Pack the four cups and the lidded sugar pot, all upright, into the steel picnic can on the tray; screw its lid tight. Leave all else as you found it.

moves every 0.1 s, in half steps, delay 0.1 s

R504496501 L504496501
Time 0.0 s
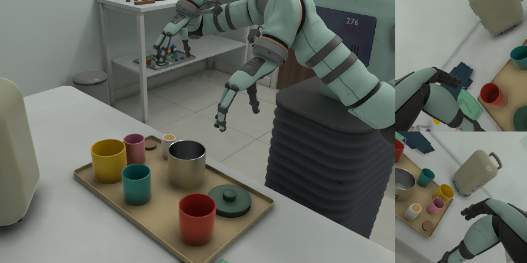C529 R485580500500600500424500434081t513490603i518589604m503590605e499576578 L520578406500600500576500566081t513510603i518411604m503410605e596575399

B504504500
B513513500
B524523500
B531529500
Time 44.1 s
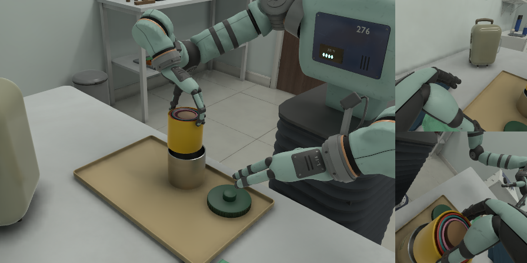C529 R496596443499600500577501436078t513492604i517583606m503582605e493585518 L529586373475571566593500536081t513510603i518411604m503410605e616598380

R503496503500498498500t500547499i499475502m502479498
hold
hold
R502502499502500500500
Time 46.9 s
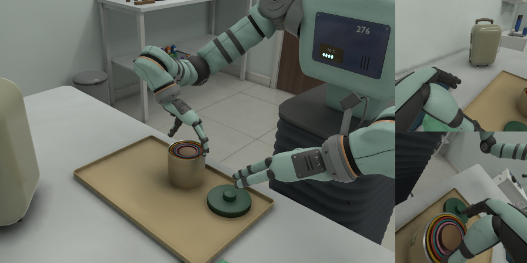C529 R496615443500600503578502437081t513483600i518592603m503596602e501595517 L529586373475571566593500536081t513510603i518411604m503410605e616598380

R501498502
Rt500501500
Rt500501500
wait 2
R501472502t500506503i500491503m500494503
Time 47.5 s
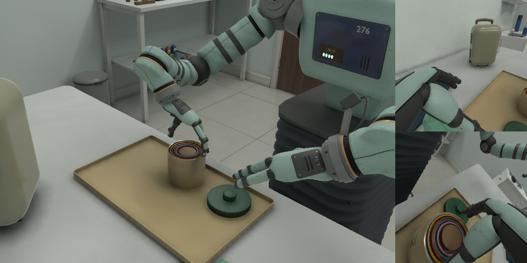C529 R496615443500600503578502437081t513484600i518593603m503596602e501595518 L529586373475571566593500536081t513510603i518411604m503410605e616598380

R501442502t500511504i500486502m500488503
R502416500t500512504i500487502m500487503
R505402497500498500500t500510503i500491500m500489501e465442485
R515422489500490500500t500505501i500491499m500489500e476454471
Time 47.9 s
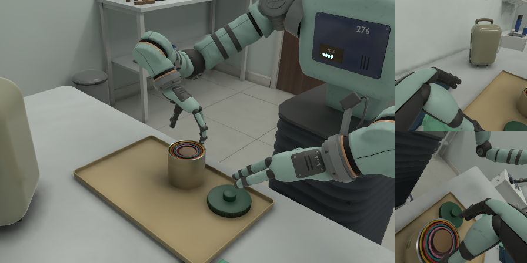C529 R496602443500600503578502437075t513494604i517578606m503584605e494585517 L529586373475571566593500536081t513510603i518411604m503410605e616598380

R528458478500480498500t500504500i500496500m500488500
R537504468498472500500i500496500m500489500
R543538461498466500500t500506500i500497500m500495500
R547556460498462500500t500511500m500497500
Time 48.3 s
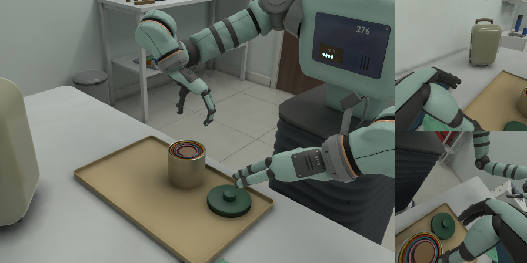C529 R503597437500600502587501451060t513499604i517572606m503571605e495584508 L529586373475571566593500536081t513510603i518411604m503410605e616598380

R549562461498462500500t500510501i500494500m500497500
R549562461498464501500t500501500i500499500m500499500
R547562460498464501500t500502500e546530439
R547566460498464501500t500508499i500495499m500497499
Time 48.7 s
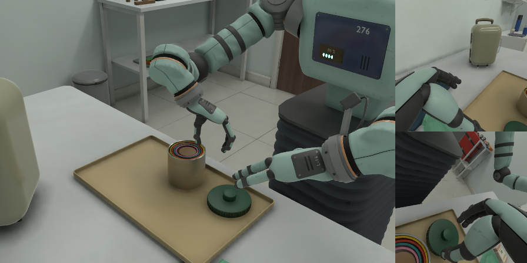C529 R513611428499600501597501478049t513507605i517568605m504569605e503590496 L529586373475571566593500536081t513510603i518411604m503410605e616598380

R547568462498466501500t501523497i500485498m500492499
R533554475498476501500t500501500i500501500m500501500
R517538488498486500500
R507518498498494500500
